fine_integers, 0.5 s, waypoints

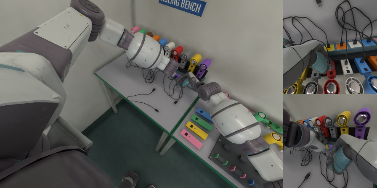R 697 132 96, -7 70 -71, 99 11 1, 0, tips 24 45 133, 28 61 134, 9 56 79. L 821 226 131, 97 21 -11, 6 22 97, 0, tips 21 -47 153, 25 -67 155, 9 -56 79. Base. Camera 108 39 743, 47 31 -82, 54 -84 0
69750,13177,9593,-16475,-18475,-6856,0,2382,4495,13313,2848,6060,13445,866,5564,7852,82088,22626,13075,9997,15280,11661,0,2146,-4668,15260,2471,-6695,15485,898,-5612,7866,0,0,0

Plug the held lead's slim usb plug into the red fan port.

69731,13188,9647,-16474,-18481,-6862,0,2589,5459,12880,3059,5226,12866,865,5566,7842,81997,22633,13077,9999,15278,11660,0,2425,-6669,14559,2870,-4697,14686,899,-5621,7868,-22,8,6
